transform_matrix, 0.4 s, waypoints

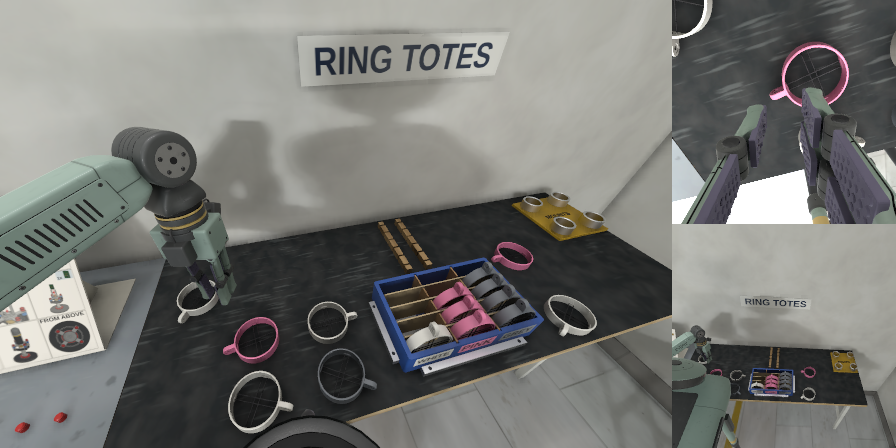R 556 130 162, -10 -2 -99, -26 -96 5, 26. Base. Head -13 40. Camera 239 -19 548, 75 -17 -64, -22 -97 0
matrix: 0.959 -0.262 -0.103 0.556 -0.266 -0.964 -0.020 0.130 -0.094 0.046 -0.994 0.162; gripper: 0.026
base: 0.000 0.000 0.000
head: -0.226 0.699

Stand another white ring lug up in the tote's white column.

matrix: 0.857 -0.398 0.328 0.588 -0.367 -0.918 -0.152 0.228 0.362 0.010 -0.932 0.094
